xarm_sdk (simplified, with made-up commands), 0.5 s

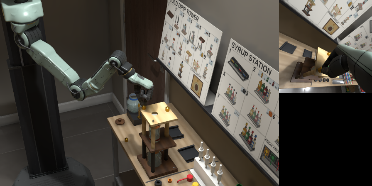R 605 460 378, 17 -6 -98, 40 92 1, 0, tips 19 47 149, 23 61 150, 8 54 77, -13 51 68. Base. Camera 2197 -163 1520, -79 30 -54, 36 93 -1
arm.set_servo_cartesian([605.1, 460.3, 378.1, 179.3, 10.3, 156.6])
arm.set_gripper_position(0)
arm.move_thumb(18.9, 47.0, 148.7)
arm.move_index(22.5, 61.0, 150.0)
arm.move_middle(8.4, 53.6, 77.0)
arm.move_ring(-13.4, 51.3, 68.2)
base.move(0.0, 0.0, 0.0)

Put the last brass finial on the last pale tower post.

arm.set_servo_cartesian([585.1, 461.0, 398.3, 180.0, 9.5, 156.7])
arm.set_gripper_position(144)
arm.move_thumb(19.0, 29.2, 148.5)
arm.move_index(20.0, 82.8, 149.8)
arm.move_middle(8.4, 51.9, 87.8)
arm.move_ring(-13.4, 48.7, 80.0)
